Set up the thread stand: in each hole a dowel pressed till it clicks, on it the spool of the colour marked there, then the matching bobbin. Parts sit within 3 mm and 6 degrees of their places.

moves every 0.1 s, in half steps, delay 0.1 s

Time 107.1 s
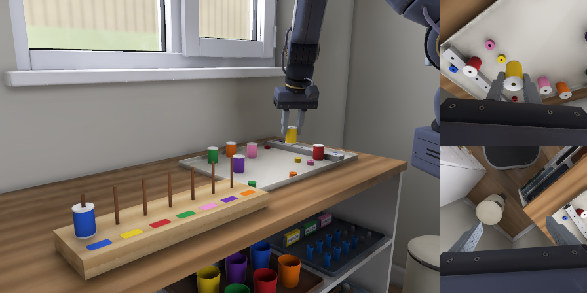C514 R649503486500600500400500492110e701410439 L548550493496596526401500484030e549431430

L450480403499460498500
L446480401500460500500
L444478400500460500500
L442478401500462500500
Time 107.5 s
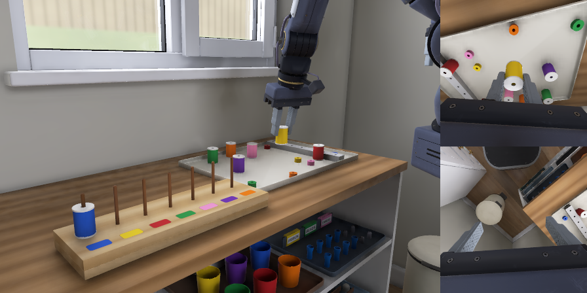C514 R649503486500600500400500492110e701410439 L537546473489596524410500456030e554423418

L438478402498462501500
L435478402498462501500
L432476401500462500500
L433476406500464500500
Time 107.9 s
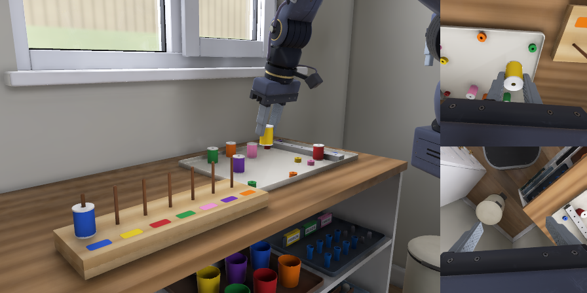C514 R649503486500600500400500492110e701410439 L524541452482597519426500433030e558418407

L428476406500466500500
L428478406500466500500
L425478409498466501500
L425478411498468501500
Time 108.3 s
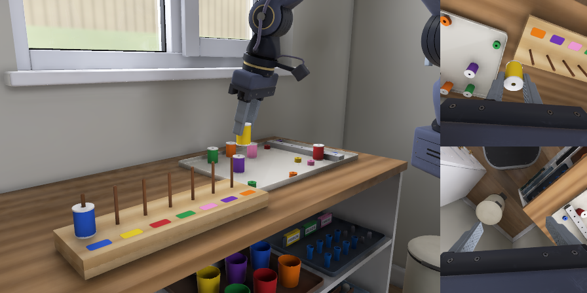C514 R649503486500600500400500492110e701410439 L509537432479597515445501416030e561417401

L422476411500468500500
L421478414500470500500
L420478415498472501500
L418478419498472501500
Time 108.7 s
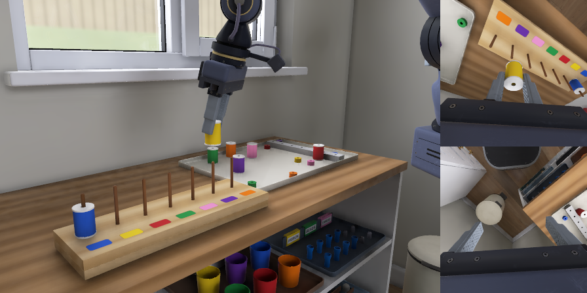C514 R649503486500600500400500492110e701410439 L492533414476597509466501406030e558418399

L416476420501472502500e467526477
L414478421501474502500
L417482424498476501500
L420488429498478501500
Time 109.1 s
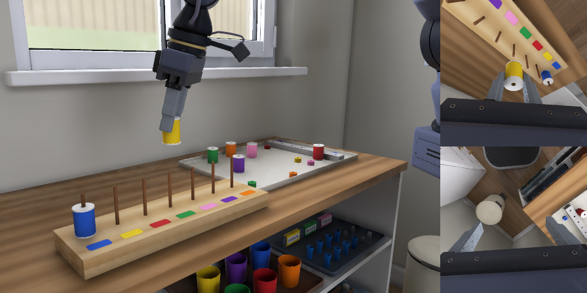C514 R649503486500600500400500492110e701410439 L474528397475597505485501401030e551424394

L431500441500482500500
L444510452501486502500
L461518469500490503500
L478520483
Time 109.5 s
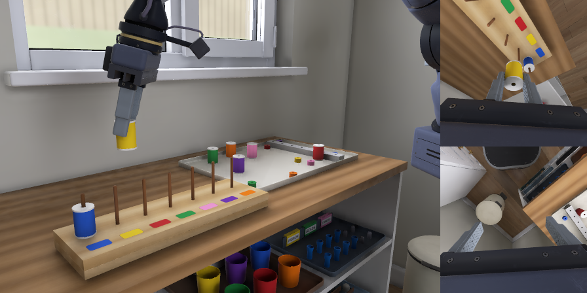C514 R649503486500600500400500492110e701410439 L459528385475597501499501400030e542433391

L491516494500498500500
L495510496
hold
hold
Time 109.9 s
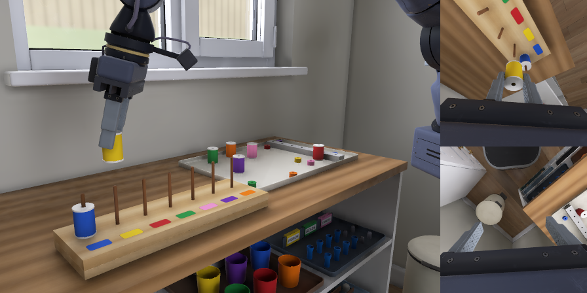C514 R649503486500600500400500492110e701410439 L456532382474597500501500400030e539437390

hold
hold
L503522500
L503546500
L504550499
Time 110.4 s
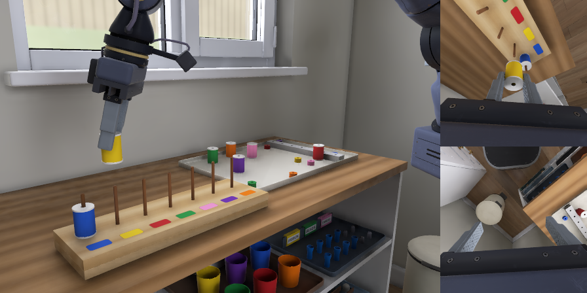C514 R649503486500600500400500492110e701410439 L456533382474597500501500400030e538437390

L502530499
L503520498
L502518499
L502510499
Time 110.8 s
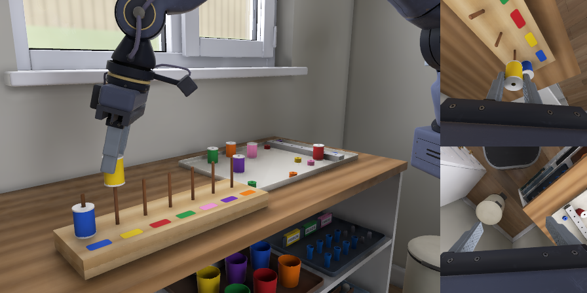C514 R649503486500600500400500492110e701410439 L456542383474597500501500400030e535441390

L502502499
hold
hold
L502516499
L502536499
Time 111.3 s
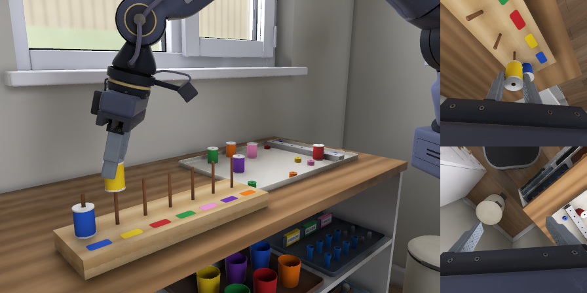C514 R649503486500600500400500492110e701410439 L456544382474597500501500400030e535442390

L502550499
L502552499
L503546500
L503534500
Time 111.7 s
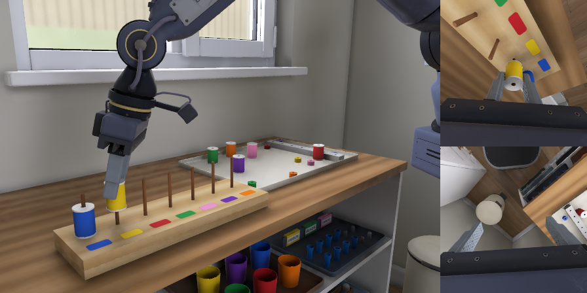C514 R649503486500600500400500492110e701410439 L456554382475597500501500400030e531448389

L502522499
L502510499
hold
L503500500
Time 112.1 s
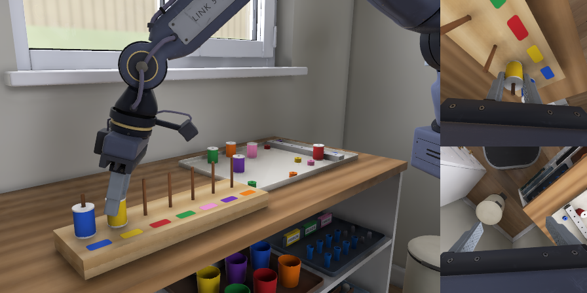C514 R649503486500600500400500492110e701410439 L456559382474597500501500400030e530450389

hold
hold
L502500499500500500514
hold
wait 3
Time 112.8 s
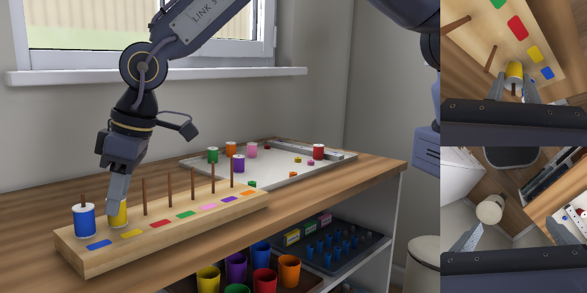C514 R649503486500600500400500492110e701410439 L456559383474597500501500400030e530450389

hold
hold
hold
L502474499
L504450499
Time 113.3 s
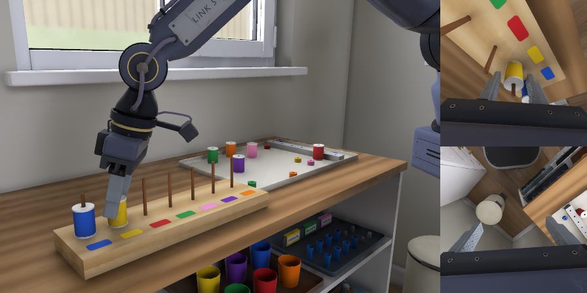C514 R649503486500600500400500492110e701410439 L456559383474597500501500400044e530451389

L513426505501504502500e530452498
L529420516500510500500e540442498
L555432532500520500500
L580456546500530500500
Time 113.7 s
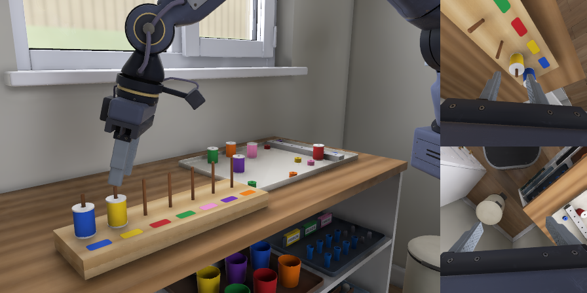C514 R649503486500600500400500492110e701410439 L462543386474596502494500400044e539437389

L592482557500536500500
L593496562500536500500
L595506565500538500500
L591506563502536499500
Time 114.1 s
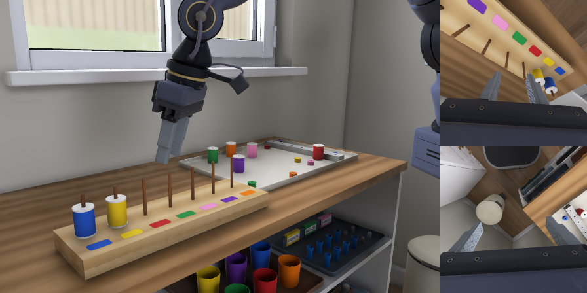C514 R649503486500600500400500492110e701410439 L478541397474596507471500404044e547429391

L591506565502538499500
L592508567500538500500
L589508569500538500500
L587508571500538497500
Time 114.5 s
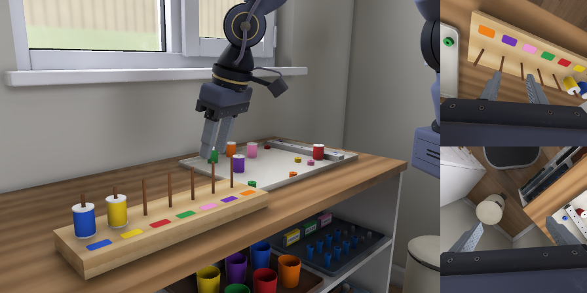C514 R649503486500600500400500492110e701410439 L499543414478596515443500418044e555422394

L587506573500538497500
L586506576500538500500
L583506578500538500500
L580508578500536500500
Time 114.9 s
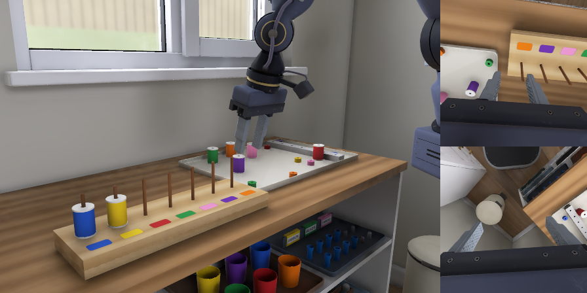C514 R649503486500600500400500492110e701410439 L515545428483597519425500434044e557419397

L578508579502538499500
L578508579502538499500
L578508582500538500500
L576508586500538500500
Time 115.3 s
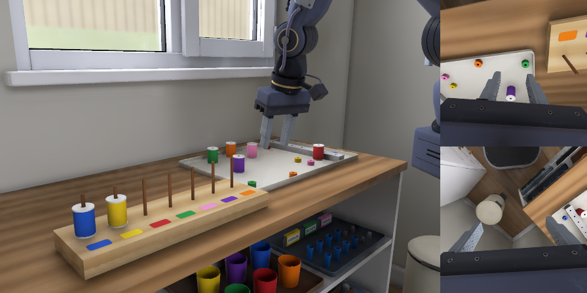C514 R649503486500600500400500492110e701410439 L531547444489597523410500456044e557419403

L574506587500538500500
L573506588502538499500
L572506591502538499500
L568508589500538500500
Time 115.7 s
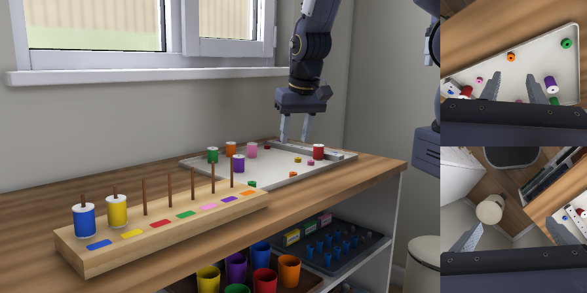C514 R649503487500600500400500492110e701410439 L545548463496597525402500482044e557420414

L568508592500538500500
L564506590501536502500
L563506592503538500500e489530560
L559508590502536499500
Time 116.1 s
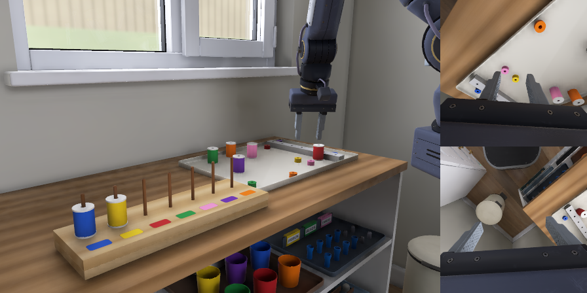C514 R649503486500600500400500492110e701410439 L559550483502597525400499510044e556424428

L553510585500534500500
L550512580500532500500
L539514565500528500500
L526518547502520499500
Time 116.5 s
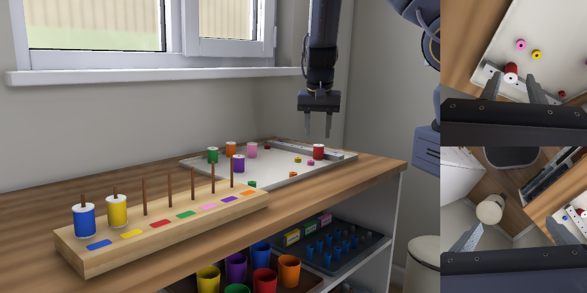C514 R649503487500600500400500492110e701410439 L569553501509597524406500534044e554432440

L518516532502512499500
L511512519
L506506508501502502500
L504504502
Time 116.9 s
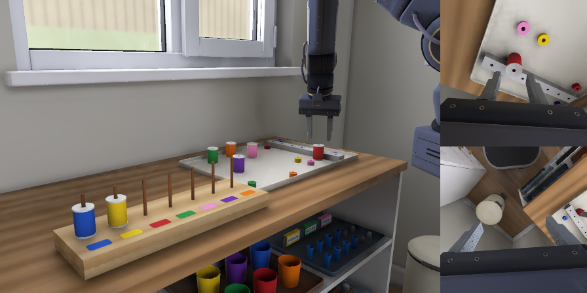C514 R649503486500600500400500492110e701410439 L573557507511597523409500541044e553438447

hold
hold
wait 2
L502516499
L502532499
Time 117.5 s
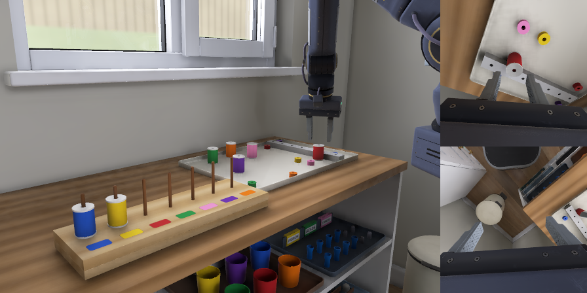C514 R649503486500600500400500492110e701410439 L573557507510597524409500541044e553439449

L502536499
L502530499500500500484
L500520497
L502510499
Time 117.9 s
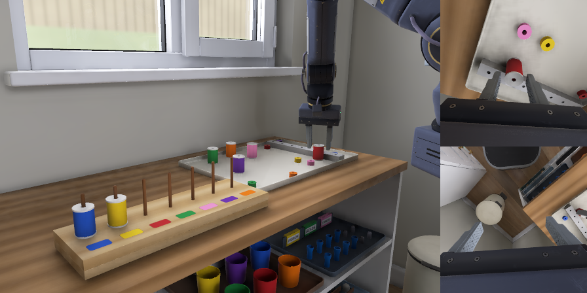C514 R649503487500600500400500492110e701410439 L573564507511597523409500541044e553442452

L502504499
hold
hold
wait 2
L500476497500500500496
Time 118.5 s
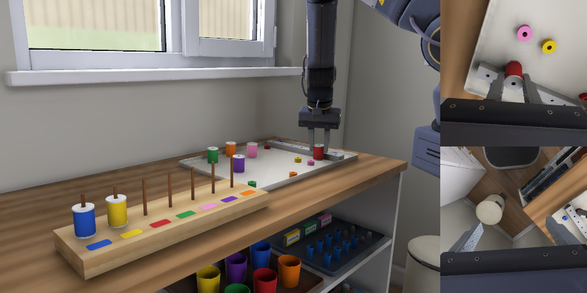C514 R649503486500600500400500492110e701410439 L573566507511597523409500541030e553443453

L499450496500498500500
L492424489500494500500
L481414477500490500500
L461424456500480500500
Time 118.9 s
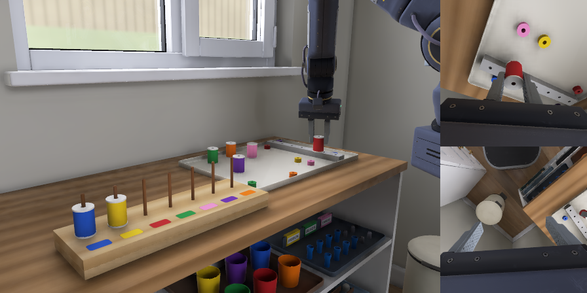C514 R649503487500600500400500492110e701410439 L572557506510597524408500539030e553437447

L442440436500468500500
L429462425500462500500
L428476423500462500500
L428484423500462500500
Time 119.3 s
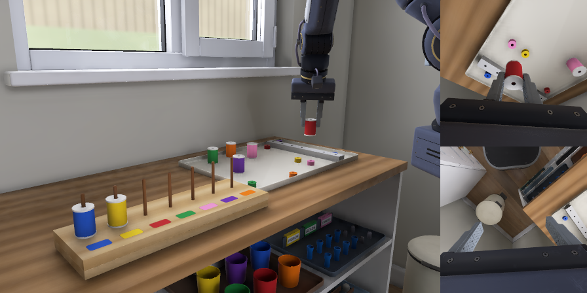C514 R649503486500600500400500492110e701410439 L559543493504597526401500517030e555425427

L427486422500460500500
L428486423500460500500
L428486423498462501500
L429486421498462501500
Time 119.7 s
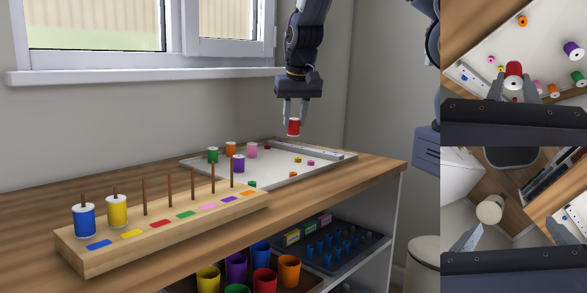C514 R649503486500600500400500492110e701410439 L545541479498596526400500492030e556421418

L428486419500460500500
L429486421500462500500
L426486420500460500500
L428484423500462500500
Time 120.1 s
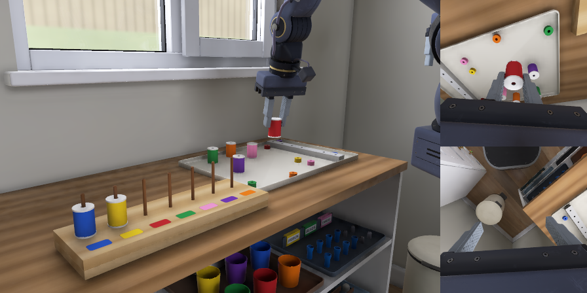C514 R649503486500600500400500492110e701410439 L530539462491597524407500464030e559418409

L430486422498462501500
L428486419498460501500
L429486421500460500500
L430484419500462500500
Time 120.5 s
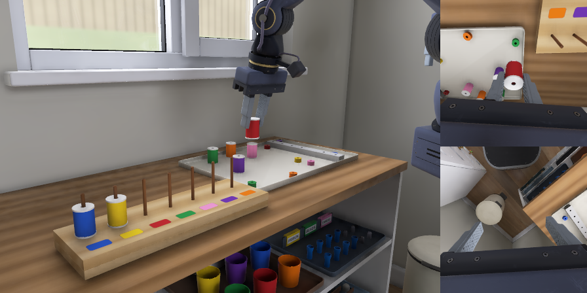C514 R649503486500600500400500492110e701410439 L514536446484597520421500439030e561416405

L432486421500462500500
L430486419498462501500
L428486419498460501500
L429484418500460500500
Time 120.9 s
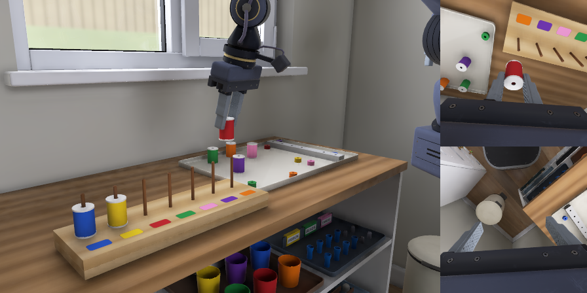C514 R649503486500600500400500492110e701410439 L499533429480597515441500419030e560417403

L429486418501460502500e476516487
L432486421501462502500
L430486419498462501500
L434488422498462501500
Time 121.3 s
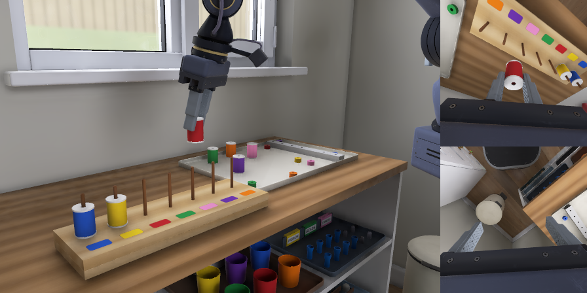C514 R649503486500600500400500492110e701410439 L484531412476597509466501406030e555420401

L441492427500464500500
L450496437500470500500
L458500449500476500500
L468506462500482503500
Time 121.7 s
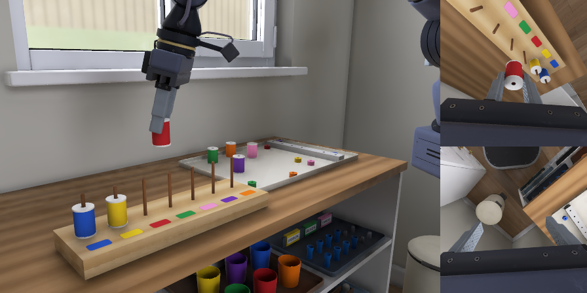C514 R649503486500600500400500492110e701410439 L471529397475597503491500400030e549425400

L480510475500488503500
L489510488
L494506495500498500500
hold
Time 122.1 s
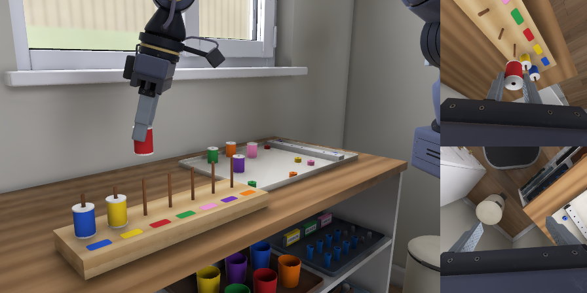C514 R649503486500600500400500492110e701410439 L466531391474597500501500400030e545429400

hold
hold
L503524500
L503548500
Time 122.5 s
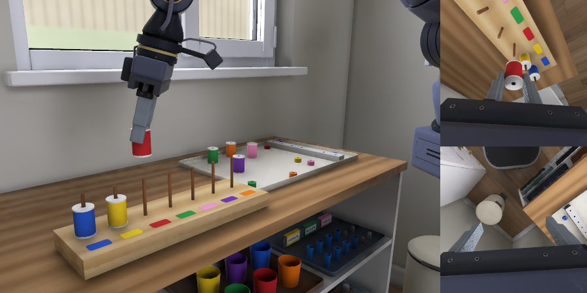C514 R649503486500600500400500492110e701410439 L465532391474597500501500400030e544430400

L503548500
L502532499
L503522498
L503518498
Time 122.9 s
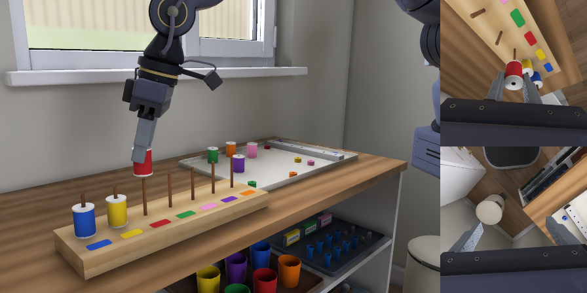C514 R649503486500600500400500492110e701410439 L465540391474597500501500400030e540433399

L502510499
hold
L502498499
hold
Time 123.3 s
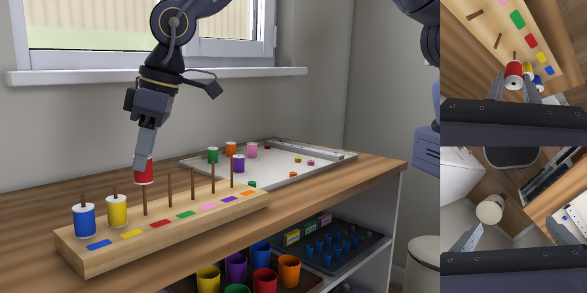C514 R649503486500600500400500492110e701410439 L465543391474597500501500400030e539435399

L502500499
L502516499
L502534499
L502548499
L502552499
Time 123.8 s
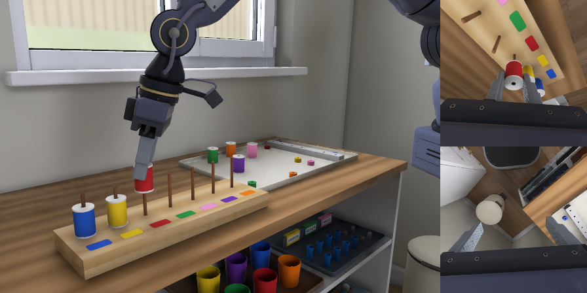C514 R649503486500600500400500492110e701410439 L465548391474597500501500400030e537437399

L502546499
L502534499
L503522498
L503512498
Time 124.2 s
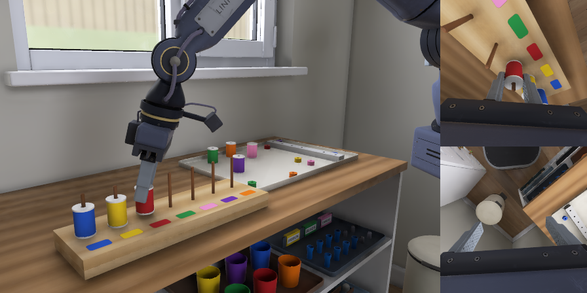C514 R649503486500600500400500492110e701410439 L465558391474597500501500400030e533442399

hold
L503500500
hold
hold
L502500499500500500514
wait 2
